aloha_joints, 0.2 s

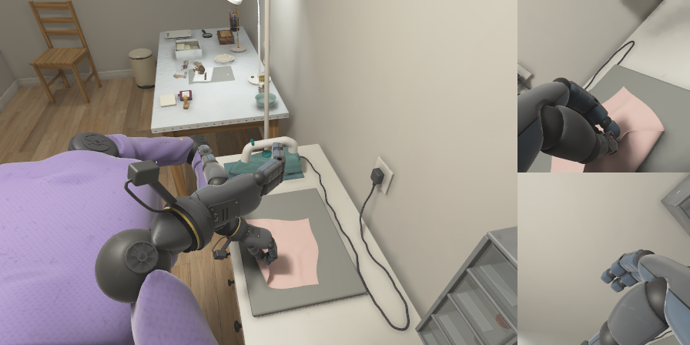R joints 95 34 -37 138 -125 80 -33, 382 -44 1377, 20 98 -5, 98 -20 -7, 83, tips 17 -11 104, 26 92 107, 7 92 107. L joints 66 36 -85 128 17 -85 79, 448 89 903, 16 -3 -99, -97 18 -17, 0, tips 16 -35 106, 26 -46 107, 7 -46 107. Torso joints 335. Camera 339 -396 1652, 14 74 -66, 98 -20 -1
[1.160, 0.636, -1.490, 2.229, 0.300, -1.476, 1.382, 0.00, 0.016, -0.035, 0.106, 0.026, -0.046, 0.107, 0.007, -0.046, 0.107, 1.657, 0.590, -0.654, 2.405, -2.188, 1.396, -0.575, 1.00, 0.017, -0.011, 0.104, 0.026, 0.092, 0.107, 0.007, 0.092, 0.107, 0.335]

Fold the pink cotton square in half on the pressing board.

[1.215, 0.614, -1.433, 2.058, 0.553, -1.399, 1.248, 0.00, 0.017, -0.046, 0.102, 0.026, -0.038, 0.103, 0.007, -0.042, 0.105, 1.657, 0.590, -0.653, 2.405, -2.187, 1.395, -0.576, 1.00, 0.017, -0.011, 0.104, 0.026, 0.092, 0.107, 0.007, 0.092, 0.107, 0.335]
